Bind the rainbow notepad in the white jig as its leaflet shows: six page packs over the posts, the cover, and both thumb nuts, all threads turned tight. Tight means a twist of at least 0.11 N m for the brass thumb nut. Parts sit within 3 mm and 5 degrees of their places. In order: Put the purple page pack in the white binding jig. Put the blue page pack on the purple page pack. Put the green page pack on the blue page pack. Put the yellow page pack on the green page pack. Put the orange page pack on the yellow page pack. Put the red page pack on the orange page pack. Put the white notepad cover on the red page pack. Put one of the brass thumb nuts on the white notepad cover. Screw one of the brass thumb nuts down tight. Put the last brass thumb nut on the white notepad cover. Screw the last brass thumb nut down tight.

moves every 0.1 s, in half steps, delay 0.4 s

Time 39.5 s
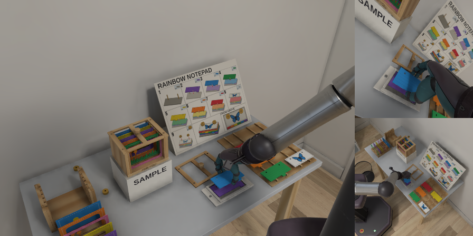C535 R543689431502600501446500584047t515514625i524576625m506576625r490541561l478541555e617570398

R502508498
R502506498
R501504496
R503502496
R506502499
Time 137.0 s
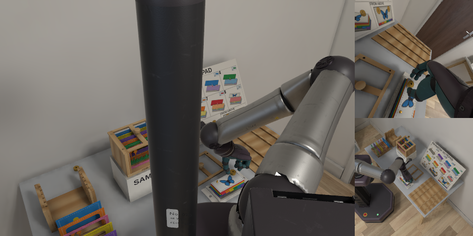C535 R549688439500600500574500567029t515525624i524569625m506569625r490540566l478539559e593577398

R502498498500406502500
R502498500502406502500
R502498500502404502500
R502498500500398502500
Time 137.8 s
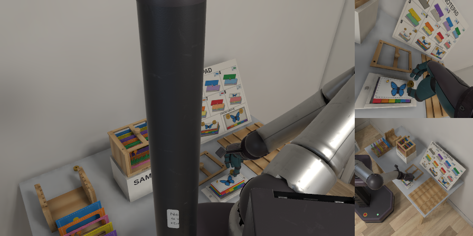C535 R548688439500600500464500593029t515525624i524569625m506569625r490540566l478539559e604566381

R504498501498368500500
R502498502498368502500e470548564
R502498502498368500500
R500498502498368500500
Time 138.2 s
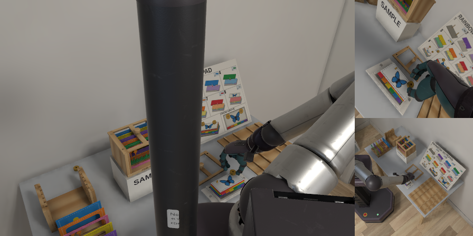C535 R548688439501600501416500554029t515525624i524569625m506569625r490540566l478539559e605568381

R498498502498374500500
R498498502498382500500
R498500502498400498500
R498506502498422498500
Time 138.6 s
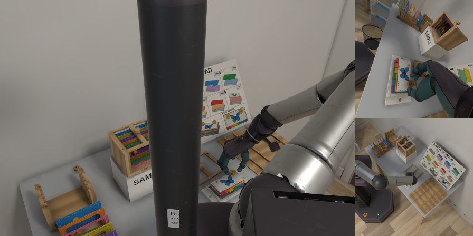C535 R549688438500600501405501468029t515525624i524569625m506569625r490540566l478539559e599577393

R498508502500450498500
R498506502500474500500
R500502500
hold
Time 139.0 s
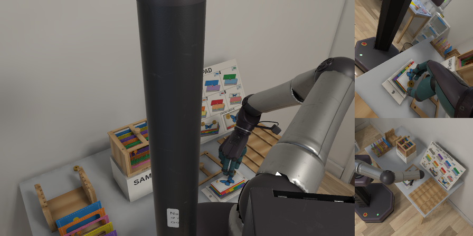C535 R549688439500600501446500416029t515525624i524569625m506569625r490540566l478539559e589581403

hold
hold
R500500500t500509500i500490500m500491500
R500502500t500503500i500499500m500499500
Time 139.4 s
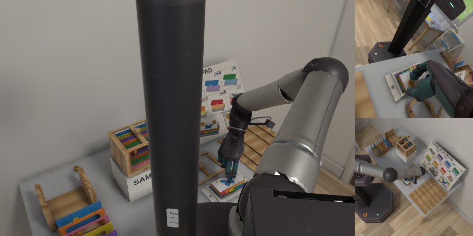C535 R549690439500600500461500408029t515525624i524569625m506569625r490540566l478539559e587582405

Rt500502500i500497500m500498500
R500500498500502500500t500503500i500496500m500496500
R500500498500516500500t500503500i500495500m500496500
R500502498500534500500t500503500i500496500m500496500
R502502498500562500500i499499499m500501500
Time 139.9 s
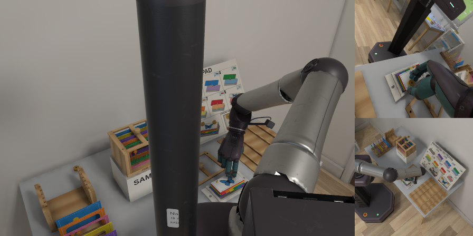C535 R549690439500600500461500408020t515530624i524565625m506565625r490540566l478539559e586583405

R502500498500586500500t501506498i499497499m500499499r500500498l501500499
R502500498500610500500t502511497i499495498m500497498r500500497l501500497
R500498498500626502500
R500498498502634502500i499494499m500496499r500500497l501500497
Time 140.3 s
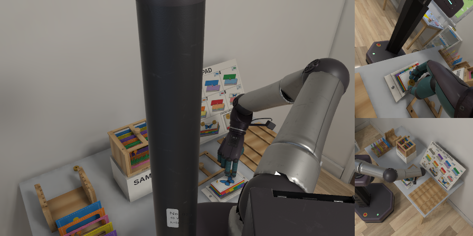C535 R549690439500600500450500413016t515530624i524562626m506562625r490540566l478539559e589582403

R500498498502638502500r500500497
R500498498502638500500l500500498
R500498498500640502500i499494498r500500497l500500498
R500498498500640502500
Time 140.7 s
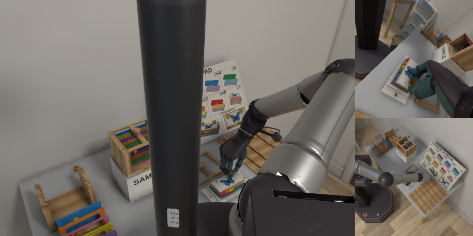C535 R549690439501600500412500452015t515532624i524561625m506562624r490540563l479539557e597579396

R502500498502638502500r500501497l500501498
R502500498502628500500
R501498496502618498500e495500507
R502498498500608498500r500501498l500501499
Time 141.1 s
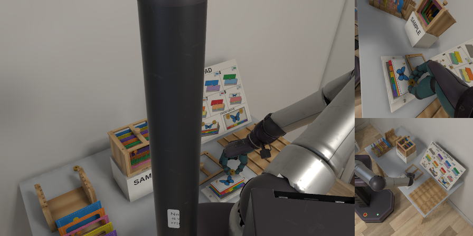C535 R549690439500600500409500541015t515532624i524561625m506561625r490540560l479539554e605570382

R501500496500602498500
R499500496500598498500e480528545
R497498496500598498500t502510497r500502499l500501499
R497498496500600498500
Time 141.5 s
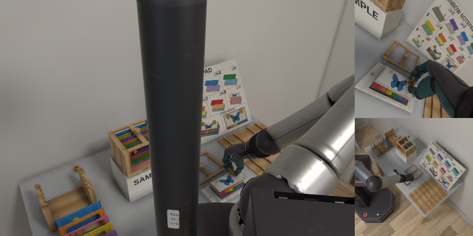C535 R549690439499600500462500593014t515532624i524561625m506561625r490541557l478540552e605569382

R498500498500602498500e458542564
R500500498500610498500
R500500498500620500500e450558565
R500498498500630498500
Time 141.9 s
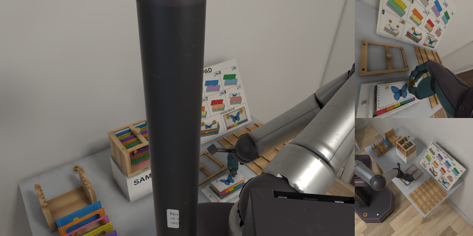C535 R549690439499600500521500598014t515532624i524561625m506561625r490543556l478542551e601574390

R498498498500636498500e457566554
R498498498500638498500
R498500498500638500500
R500500498500638500500
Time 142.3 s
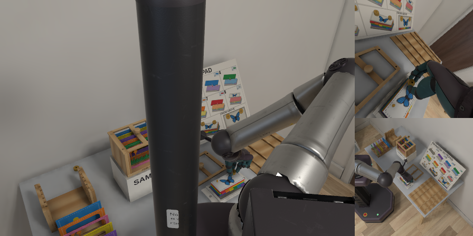C535 R549690439499600500577500563015t515532624i524561625m506561625r490543556l478542551e593583401

R500500498498638500500e486544516
R500498500498638500500e493532509
R500498500500636502500
R500500500500620502500
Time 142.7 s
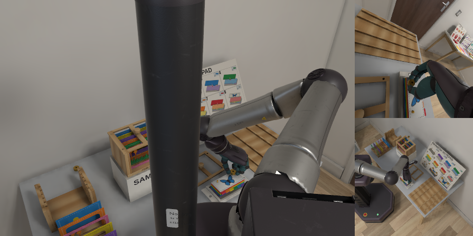C535 R549690439500600501600500497015t515531624i524561625m506561625r490543556l478542551e588591406

R500500500500598502500
R500498500500562500500
hold
R502498498500510500500
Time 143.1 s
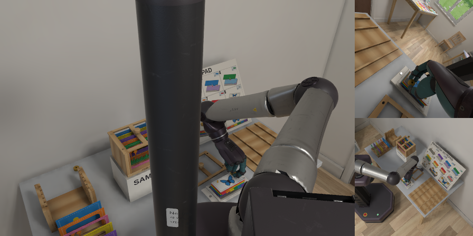C535 R549690439501600500558500419014t515532624i524561625m506561625r490543556l478542551e588599407

hold
hold
Rt501506498i499497499m500498499
Rt501502500i500499500m500499500
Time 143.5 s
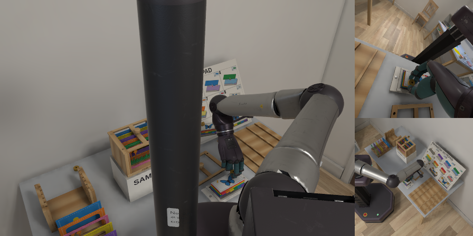C535 R549690439501600500527500404014t515532624i524561625m506561625r490543556l478542551e590601406

Rt500499500i500501500m500501500
Rt500497500i500503500m500503500
Rt500496500i500505500m500505500
Rt500494500i500507500m500506500r500498504l501498503
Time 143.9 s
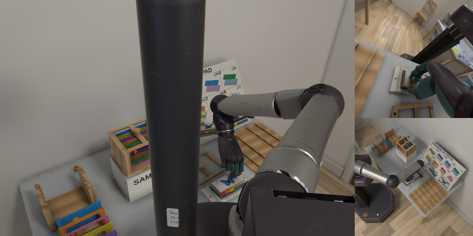C535 R549690439500600500526500403015t515531624i524561625m506561625r490543556l478542551e591601406

Rt500497500l500499503
Ri499503500r500498507l501498505
R500498500500498500500r500500504l500499503
R500490500500484500500r500500502
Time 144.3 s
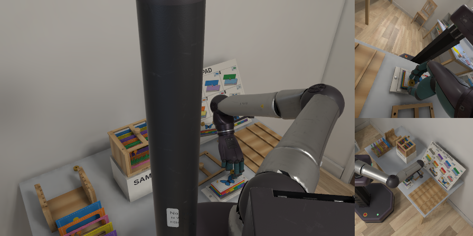C535 R549690439500600500526500403025t515526624i524566625m506566625r490543556l478542551e591601406

R500484498500466500500r500500502l500500502
R500484498500440500500
R500490498500416500500
R500496498500394500500r500500502l500500502
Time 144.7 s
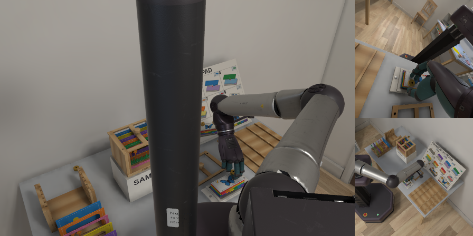C535 R549690439500600500526500404029t515525624i524569625m506568625r490541562l478540556e590601406

R500498498500380500500e482464504
R500498498500370500500
R500498498500368500500r500499501l501499501
R500498498502366500500e510448481
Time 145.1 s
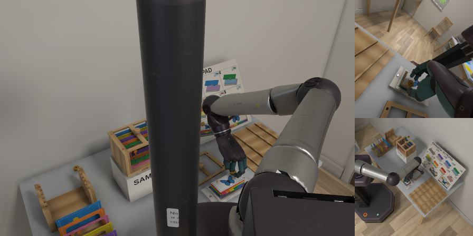C535 R549688439500600500567500425029t515525624i523569625m506568625r490541564l478540558e587595408

R500498498502368500500
R500498498500366500500
R500498498500368498500e542442452
R501498496500374498500
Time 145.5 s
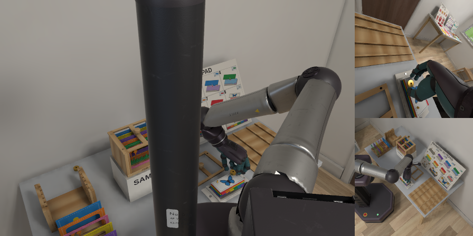C535 R549688439500600500599500484029t515525624i523569625m506568625r490540566l479539560e586589407

R501498496500382500500e552456439
R501498496500392500500
R501498496500400502500
R500498498502404502500
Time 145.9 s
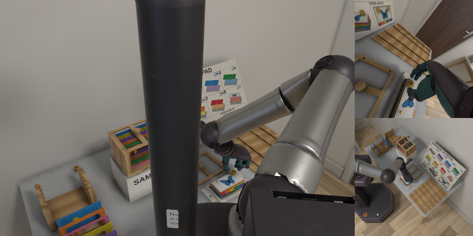C535 R549688439500600500580500559029t515525624i523569625m506568625r490540566l479539560e590579401

R502500498500406502500e539474440
R502500498500406502500
R504498499500404502500
R502498500500400502500
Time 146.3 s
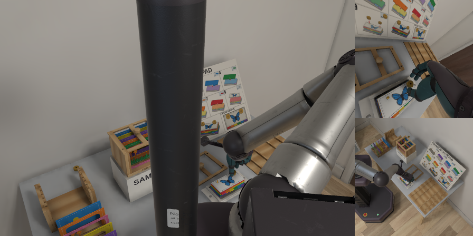C535 R549688439501600500528500596029t515525624i523569625m506568625r490540566l479539560e598572392

R502498502500392502500
R504498501500382502500
R504498499500374502500e507520509
R506500499498370500500
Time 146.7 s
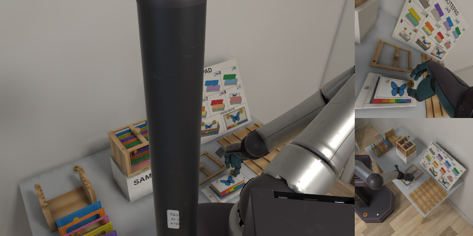C535 R548688439501600500471500596029t515525624i523569625m506568625r490540566l479539560e603567383

R504498501498368500500
R502498502498368500500
R502498502498368500500
R502498502498368500500
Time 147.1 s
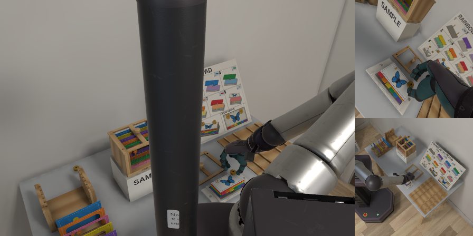C535 R548688439501600501416500554029t515525624i523569625m506568625r490540566l479539560e605567381

R500498502498370500500
R498498502498376500500
R498498502498388500500
R498504502498410498500
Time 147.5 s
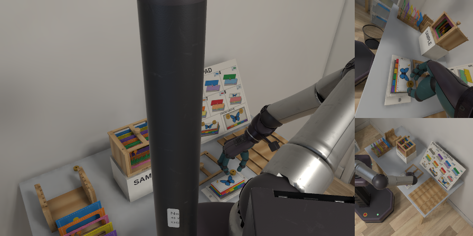C535 R549688438501600501405501468029t515525624i523569625m506568625r490540566l479539560e599576392

R498508502500436498500
R498510502500464500500
R498504500500484500500
hold
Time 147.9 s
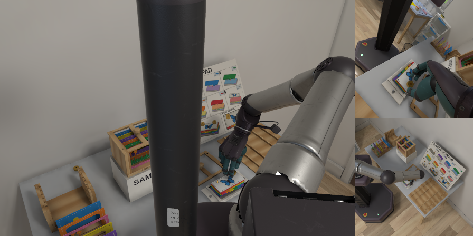C535 R549688439500600501442500418029t515525624i523569625m506568625r490540566l479539560e592580401

R500498500
hold
R500498500500500500500
R500500498t500504500i500495500m500496500
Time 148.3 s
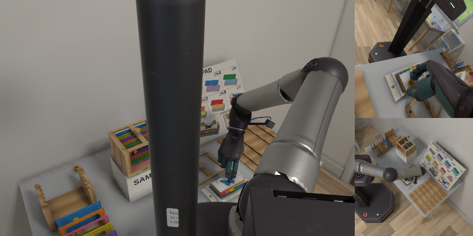C535 R549690439500600500462500407029t515525624i523569625m506568625r490540566l479539560e586582405

R502502498
Rt500504500i500495500m500496500
Rt500504500i500495500m500496500
R500500498500508500500i500495500m500496500
R500502498500524500500t500504500m500496500
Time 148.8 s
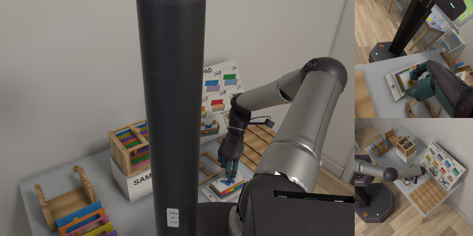C535 R549690439500600500462500407027t515526624i524568626m506568625r490540566l479539560e586582405

R500502498500548500500t500503499i500498499m500500499
R502502500500570500500t501507498i499497499m500499499r500500498l500501498
R502500498500592500500t502511497i499495498m500497498r500500497l501500497
R500500498502612500500t502510497l501500497
